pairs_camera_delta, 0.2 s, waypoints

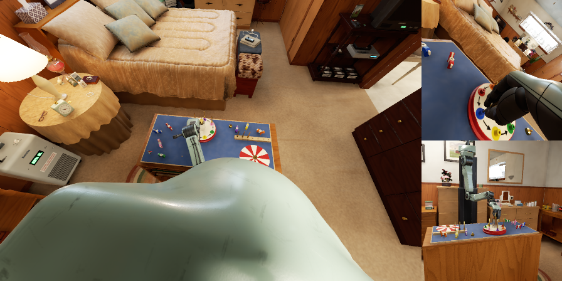R -116 -59 978, 7 41 91, -8 -91 42, 0, tips 19 46 148, 31 63 150, 8 68 149, -13 52 67. Base. Head 21 62. Camera 1696, 0 -48 -88

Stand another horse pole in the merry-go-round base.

position x=+1 y=+1 z=+3 thumb thumb_x=-1 thumb_y=+8 thumb_z=-3 index index_x=-1 index_y=-3 index_z=-1 middle middle_x=+0 middle_y=-5 middle_z=-2 ring ring_x=+0 ring_y=+0 ring_z=+0 | base forward=+0 left=+0 turn_left=+0.0 | head pan=-0.1 tilt=+0.0
